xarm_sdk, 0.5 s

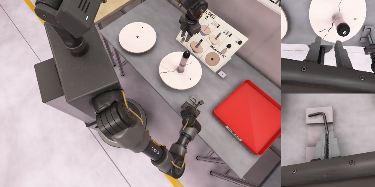R 534 -266 22, 51 26 -82, 45 -89 0, 5. L 571 53 363, 0 0 -100, 10 -100 0, 30. Base. Camera 124 -399 1086, 11 33 -94, 91 -41 -3
right.set_servo_cartesian([533.8, -266.0, 22.4, -179.8, -34.7, 26.4])
right.set_gripper_position(37)
left.set_servo_cartesian([570.6, 52.8, 363.1, -179.9, 0.2, 5.7])
left.set_gripper_position(234)
base.move(0.0, 0.0, 0.0)

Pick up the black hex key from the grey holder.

right.set_servo_cartesian([534.2, -262.5, 49.3, -182.0, -36.5, 28.4])
right.set_gripper_position(0)
left.set_servo_cartesian([575.0, 52.3, 348.2, -179.9, 0.2, 5.7])
